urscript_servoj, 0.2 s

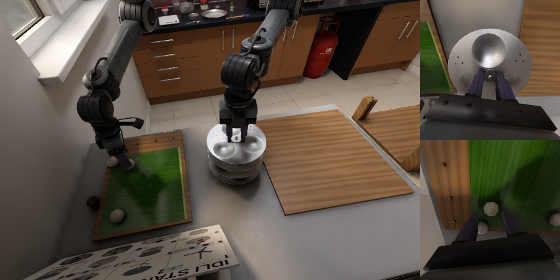R joints -17 -4 26 92 -16 -75 67, 280 -374 60, 0 0 -100, 97 22 0, 54. L joints 3 -2 -37 87 -8 -91 32, 362 -11 148, 0 1 -100, 24 97 0, 29. Torso joints 720. Base. Camera 755 -148 587, -67 10 -74, 20 98 -5
servoj([-0.2953, -0.0651, 0.4534, 1.6134, -0.2796, -1.3060, 1.1647]) # right
rq_move(108) # right
servoj([0.0511, -0.0366, -0.6490, 1.5140, -0.1461, -1.5810, 0.5550]) # left
rq_move(176) # left
set_torso([0.720])
set_base([0.000, 0.000, 0.0000])

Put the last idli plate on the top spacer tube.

servoj([-0.2820, -0.0438, 0.4261, 1.5468, -0.2536, -1.2589, 1.1677]) # right
servoj([0.0503, -0.0378, -0.6477, 1.5139, -0.1467, -1.5808, 0.5542]) # left
rq_move(211) # left
set_base([0.000, 0.000, 0.0002])
